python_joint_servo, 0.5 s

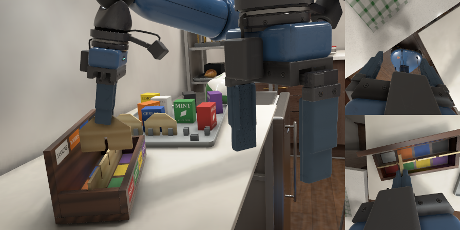R joints -5 31 75 -6 -97 30, 654 -191 153, 18 -9 -98, -45 -89 0, 4. L joints -7 24 91 0 -115 7, 562 156 165, 0 0 -100, 0 -100 0, 94. Torso joints 841. Base. Camera 787 418 287, -39 -89 -23, -91 42 -8
right.servo_j([-0.084, 0.549, 1.317, -0.108, -1.690, 0.527])
right.gripper.move(0.004)
left.servo_j([-0.124, 0.420, 1.584, -0.001, -2.004, 0.123])
left.gripper.move(0.094)
torso.move(0.841)
base.move(0.000, 0.000, 0.000)

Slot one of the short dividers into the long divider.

right.servo_j([-0.104, 0.598, 1.193, -0.109, -1.607, 0.541])
right.gripper.move(0.000)
left.servo_j([-0.123, 0.421, 1.582, 0.000, -2.003, 0.123])
